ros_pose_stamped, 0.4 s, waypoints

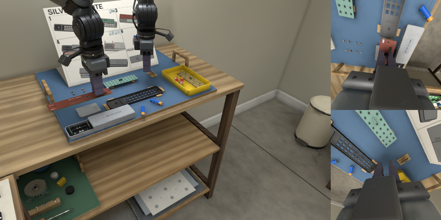R 354 -89 83, 0 0 -100, 87 -49 0, 20. L 272 146 94, 0 0 -100, -100 0 0, 11. Base. Camera -412 356 530, 65 -47 -60, -56 -83 4
right_pose: {position: {x: 0.3536, y: -0.0894, z: 0.0832}, orientation: {x: -0.862, y: -0.506, z: 0.001, w: 0.001}}
right_gripper: {position: 0.0196}
left_pose: {position: {x: 0.2725, y: 0.1461, z: 0.0938}, orientation: {x: -0.707, y: 0.707, z: 0.001, w: 0.000}}
left_gripper: {position: 0.0108}
base: {forward: 0.0000, left: 0.0000, turn_left: 0.000}

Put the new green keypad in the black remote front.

right_pose: {position: {x: 0.3861, y: -0.0214, z: 0.0786}, orientation: {x: -0.740, y: -0.672, z: -0.001, w: -0.002}}
left_pose: {position: {x: 0.2724, y: 0.1462, z: 0.0937}, orientation: {x: -0.707, y: 0.707, z: 0.001, w: 0.000}}
left_gripper: {position: 0.0081}
base: {forward: 0.0001, left: 0.0000, turn_left: 0.000}
